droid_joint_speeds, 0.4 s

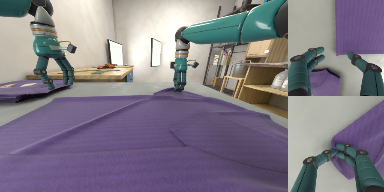R joints 100 39 -57 52 75 -94 -148, 665 -172 15, 0 0 -100, -100 -1 0, 0, tips 0 -7 141, 12 8 144, -12 8 144. L joints 84 72 -43 93 -95 101 -140, 545 314 73, 0 0 -100, -100 -1 0, 59, tips 0 39 145, 12 -38 146, -12 -37 147. Torso joints 385. Base. Head 0 20. Camera 188 0 149, 94 0 -34, 0 -100 0

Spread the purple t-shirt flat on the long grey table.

[0.01, 0.01, 0.00, 0.01, 0.00, -0.01, 0.01, 1.00, 0.000, 0.055, -0.036, 0.000, -0.047, -0.025, 0.000, -0.046, -0.025, 0.00, 0.00, 0.00, 0.00, 0.00, 0.00, 0.00, 0.53, 0.000, 0.000, 0.000, 0.000, 0.000, 0.000, 0.000, 0.000, 0.000, 0.000, 0.000, 0.000, 0.000, 0.00, 0.00]
